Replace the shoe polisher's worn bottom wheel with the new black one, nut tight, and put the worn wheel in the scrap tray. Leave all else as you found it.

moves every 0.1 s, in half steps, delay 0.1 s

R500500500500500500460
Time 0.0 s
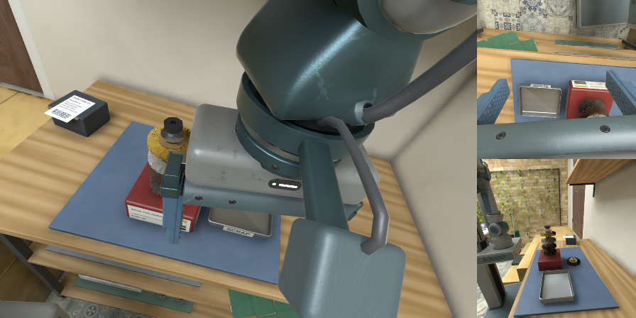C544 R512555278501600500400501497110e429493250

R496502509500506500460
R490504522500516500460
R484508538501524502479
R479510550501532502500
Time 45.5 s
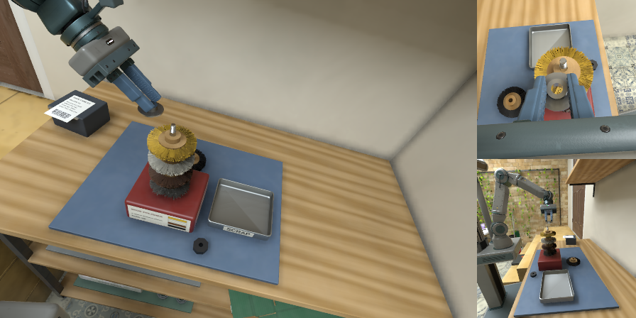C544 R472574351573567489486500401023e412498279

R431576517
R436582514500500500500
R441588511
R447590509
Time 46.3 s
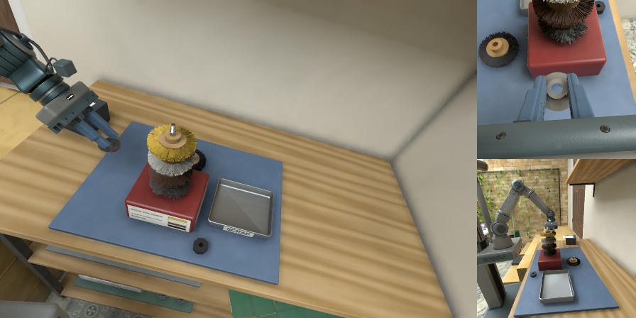C544 R447611357574567489486500401023e394511299

R473600502
R477602500e456564551
R484598501
R490588499
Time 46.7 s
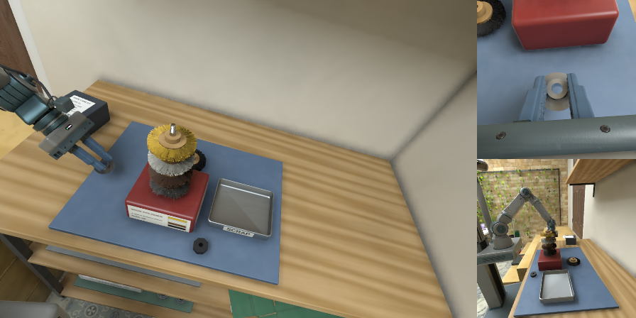C544 R442633358574567489486500401023e385523310

R496564500
R499540498
R500518500
hold
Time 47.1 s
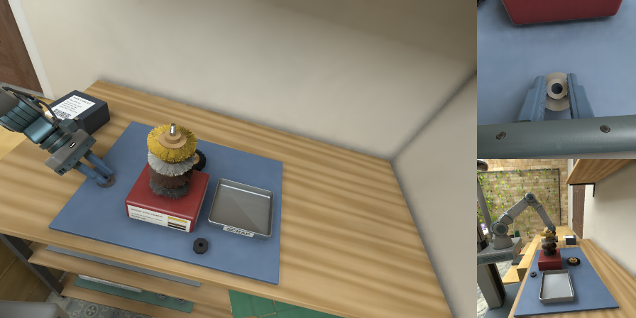C544 R441645358574567489486500401023e381533317

hold
R500504500500502500519
hold
hold
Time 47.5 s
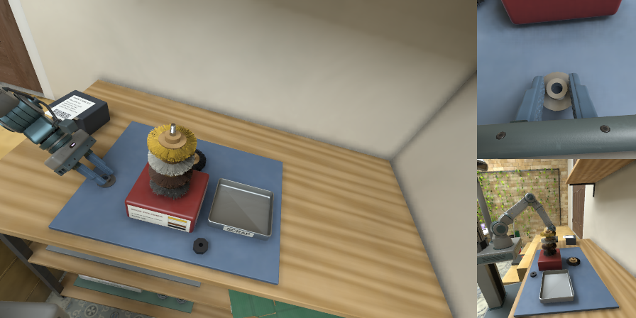C544 R441645358574567489485500401041e380533317

hold
R500494500
R500484500
R503462498500498500508
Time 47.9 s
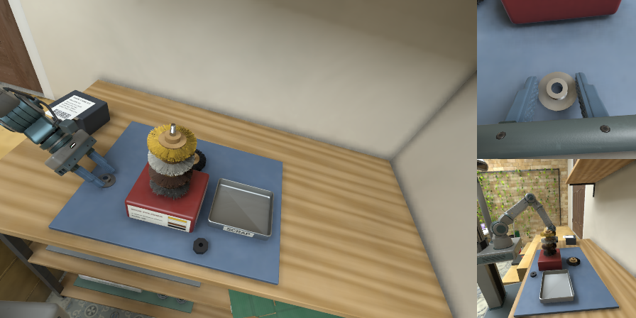C544 R441645358574567489485500401042e381533317

R510432494
R518408491
R526396489
R530394488
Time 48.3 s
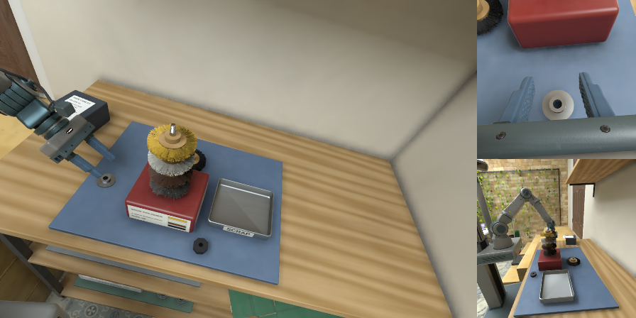C544 R444627356574567490486500401050e387520307

R534394486
R540396485
R544400484
R550402486
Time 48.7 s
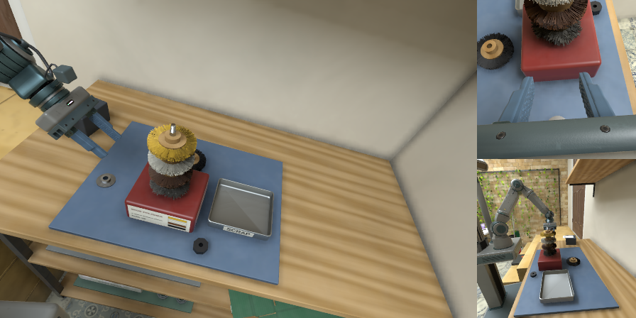C544 R451607353573567490486500401050e395509297

R554404488
R563410487
R571418486
R584438488500500500500
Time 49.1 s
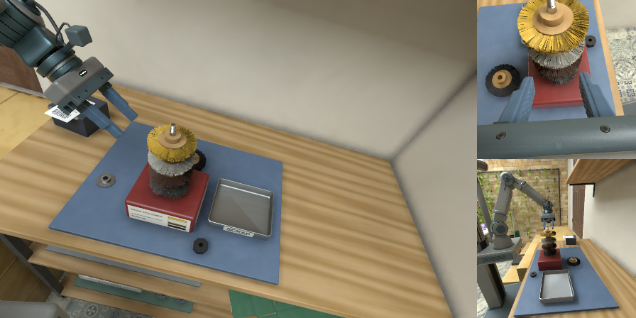C544 R463587350573567489486500401050e405501285

R597466489e524494490
R592496490
R572516491
R546526490
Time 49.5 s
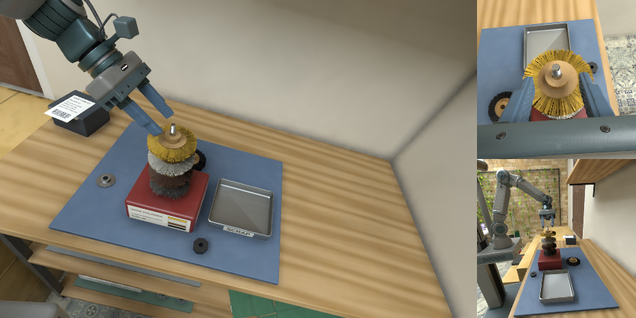C544 R482582347573567489485500401050e412499281

R518528496
R502520499
R498510501
hold
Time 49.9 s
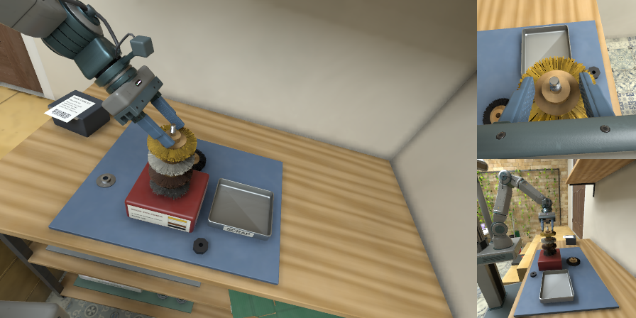C544 R486586346574567489486500401050e412500285

R500500500
hold
R500500500500500500460
R500500500500500500460
R500500500500500500469
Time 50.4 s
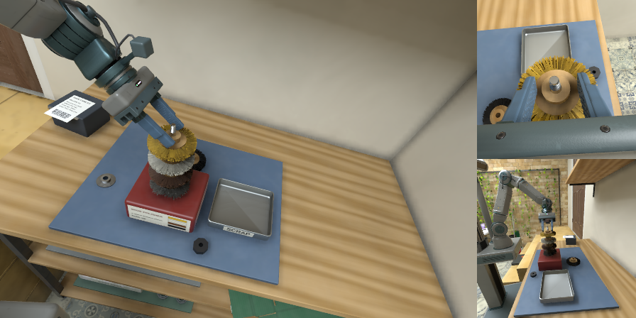C544 R486586346574567489486500401032e412500285

hold
R500482500
R500452500
R500424500
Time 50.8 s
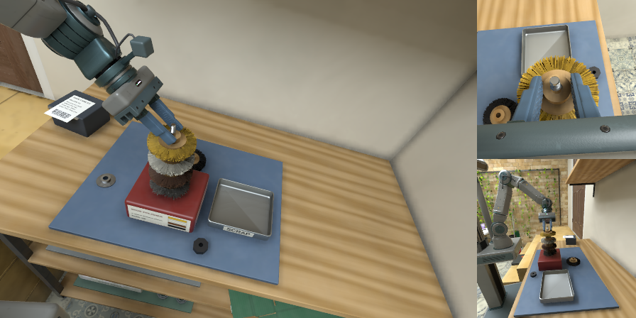C544 R486585346574567489486500401031e412500284

R500408500
R492414498500504500500
R475436490500508500500
R451470481499514498500
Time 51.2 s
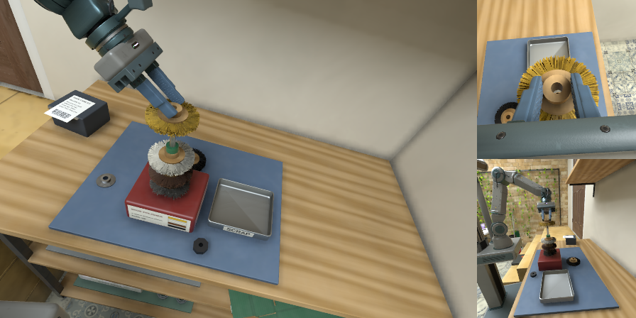C544 R486568346573567489485500401031e416496275

R425504474499518498500
R414534468499518498500
R415558466498518501500
R423574468498516501500
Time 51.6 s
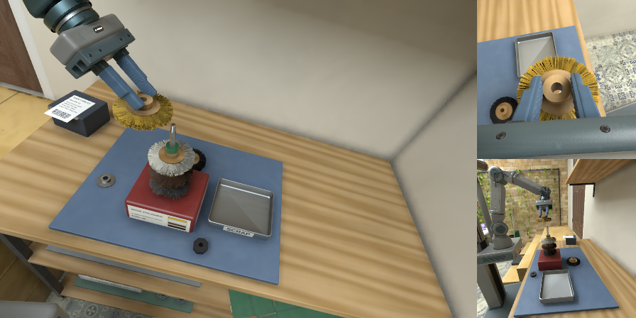C544 R471567341572567481474500403031e415496272

R431584472500516500500
R440590476500514500500
R449594478500512500500e454520543
R454596479501510502500
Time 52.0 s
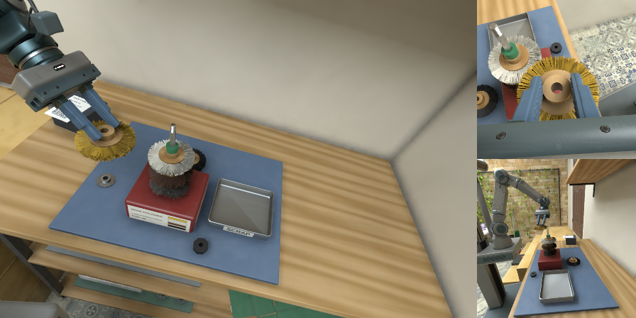C544 R456584335569566473463500407031e408498278

R458600481501510502500
R466602483499510503500
R471604487498510501500
R477606489500508500500
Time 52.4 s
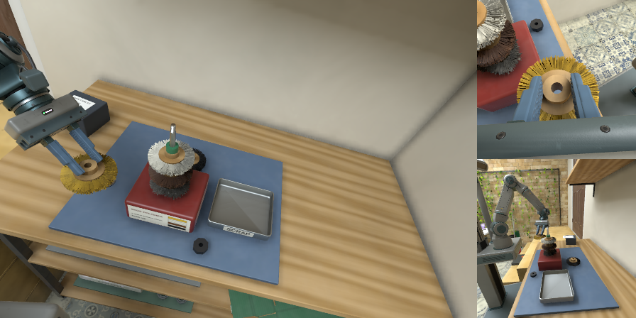C544 R448606331567567467456500410031e398504289

R482608490501508502500
R486604492501508502500
R491598496501506502500e462566564
R494580499
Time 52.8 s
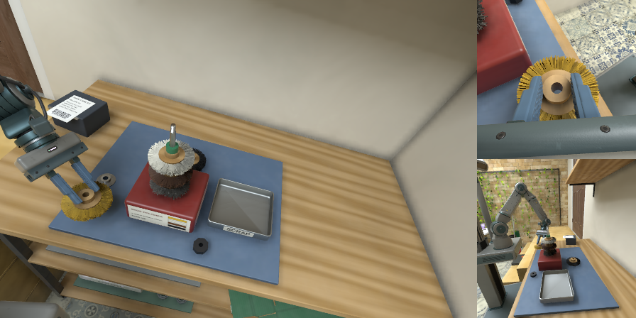C544 R443629329565567463451499413031e389517305

R497554499500502500500
R499528498
hold
R500502500
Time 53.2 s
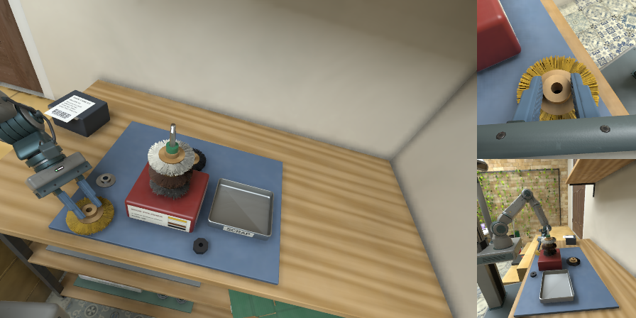C544 R443642329564567462449499414031e385526313

hold
hold
R500502500501500502519
hold
hold
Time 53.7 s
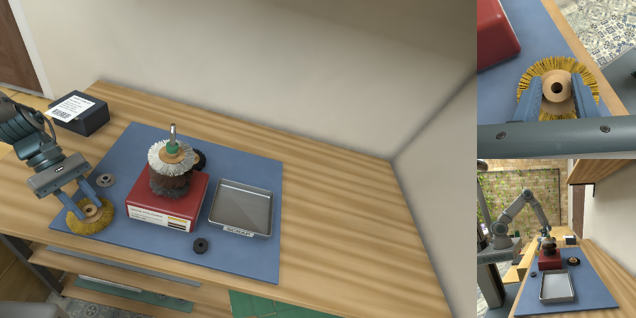C544 R442642329564567462449499414048e385526313

hold
R500492500
R500480500
R504454502500494500494
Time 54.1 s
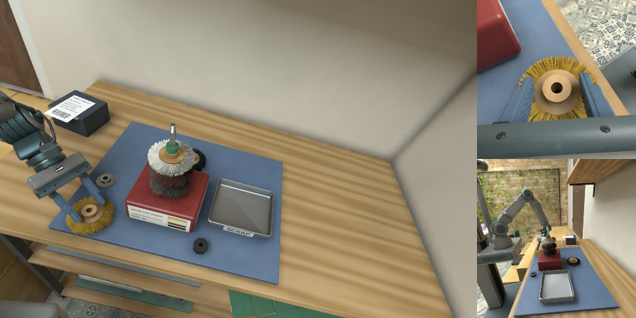C544 R442641329564567462449499414050e385526313

R508422509500482500500
R514402515500476500500
R519394523500476500500
R530394533499478498500
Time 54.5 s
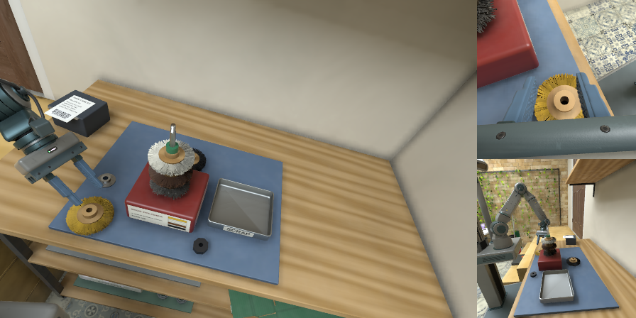C544 R444624331568567470460499408044e389515302

R537396541499480498500
R546402544500482500500
R554408549502486499500
R568420549501488497500
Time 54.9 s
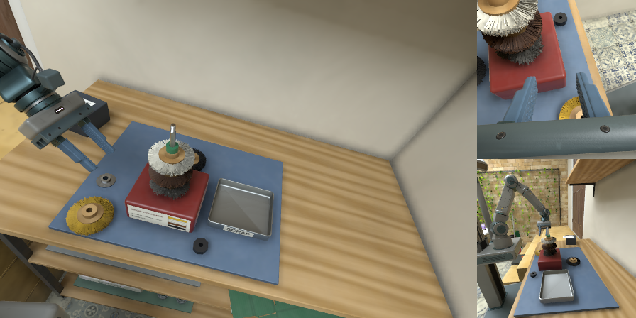C544 R453602340571568480474500404044e399504289

R580434549499488498500
R594456538500488500500e525496503
R606478519500490500500e522500510
R600496502500492500500
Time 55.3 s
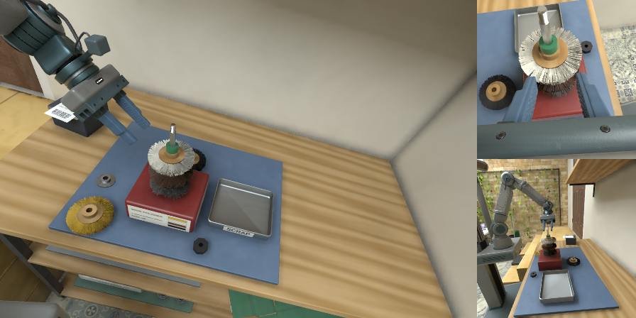C544 R474590348573567486482499402044e408501287

R581508490502494499500
R553516486502496499500
R523524491
R506520499
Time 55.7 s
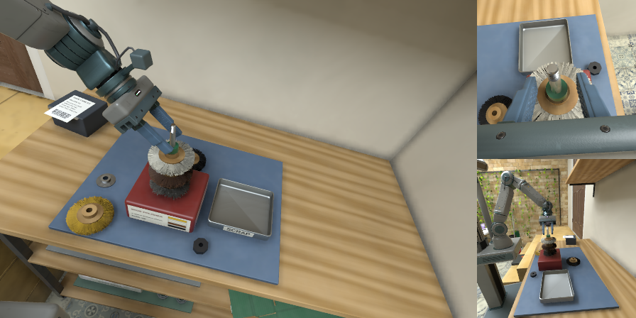C544 R486592346573567489485500401044e411502288

R498510501
hold
hold
hold
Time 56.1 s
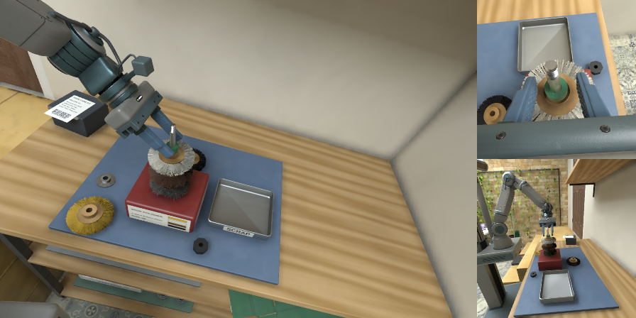C544 R486594346573567489485500401044e410502290

R500500500500500500460
R502496499500500500460
R500476500500498500460
R500450500500500500490
R500426500500500500490
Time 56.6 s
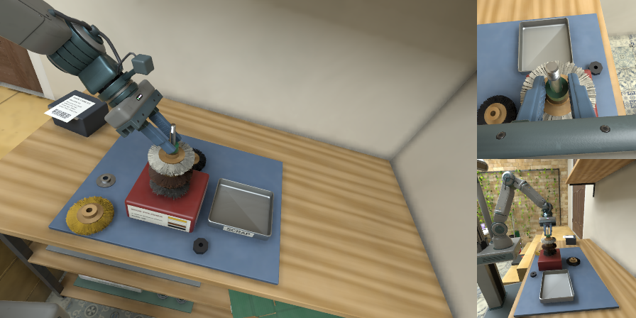C544 R486592346574567489486500401025e411502289

R501416502500500500490
R500422500
R499440503
R489466521
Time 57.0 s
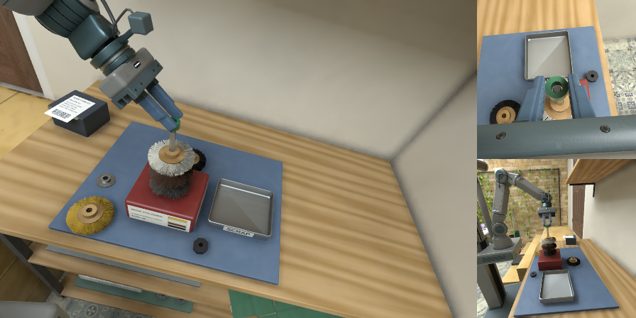C544 R486576346573567489486500401025e415498279

R477490543
R465520564
R460546576
R465568576
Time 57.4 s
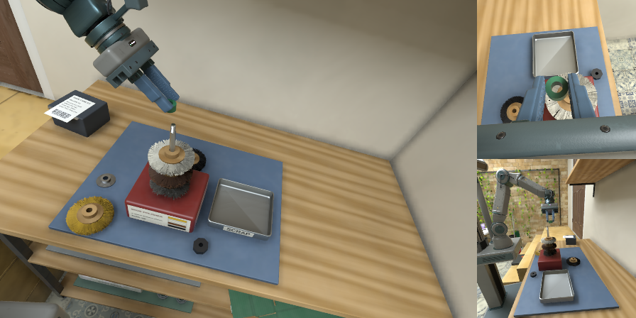C544 R481574356573567489485500401025e410502289

R469584568
R476592560e466554582
R479598553
R484602546
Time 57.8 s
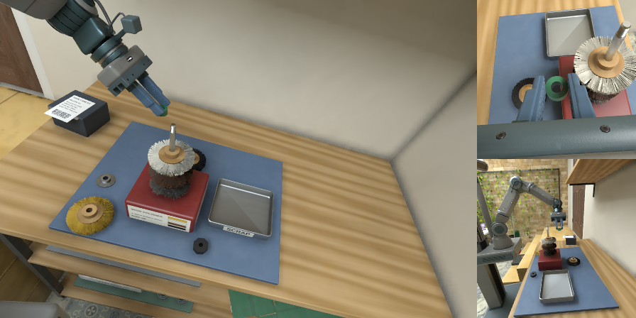C544 R475590369573567489485500401025e405510302

R489606540
R492608533
R493608530
R494608525
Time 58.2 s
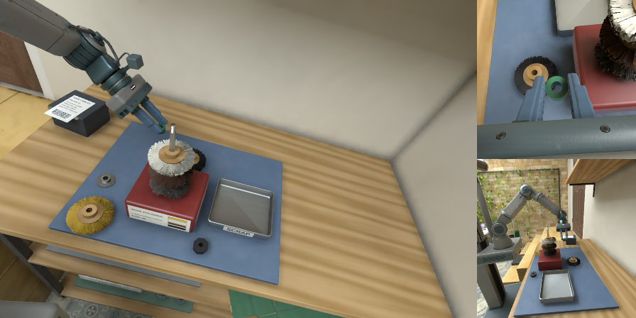C544 R472612378574567489486500401025e402523318

R497610521
R498606515
R499596510
R501568502
